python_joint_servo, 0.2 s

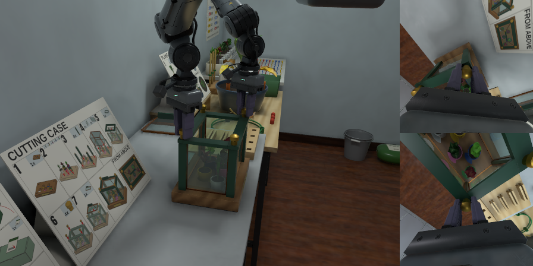R joints 78 5 -123 120 -66 -27 -33, 215 -35 209, 0 0 -100, 82 -57 0, 25. L joints 76 37 -110 107 -65 -19 24, 382 176 208, 0 0 -100, 72 -69 0, 25. Torso joints 658. Base. Camera 244 1056 571, 10 -92 -38, -99 -12 3
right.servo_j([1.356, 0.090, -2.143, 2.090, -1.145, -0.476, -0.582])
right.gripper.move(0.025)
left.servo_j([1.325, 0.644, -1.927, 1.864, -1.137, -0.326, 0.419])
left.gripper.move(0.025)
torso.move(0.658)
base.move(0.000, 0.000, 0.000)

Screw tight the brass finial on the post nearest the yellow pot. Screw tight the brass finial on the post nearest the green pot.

right.servo_j([1.327, 0.117, -2.113, 2.091, -1.172, -0.493, -0.130])
right.gripper.move(0.000)
left.servo_j([1.371, 0.627, -1.990, 1.870, -1.100, -0.305, -0.032])
left.gripper.move(0.000)
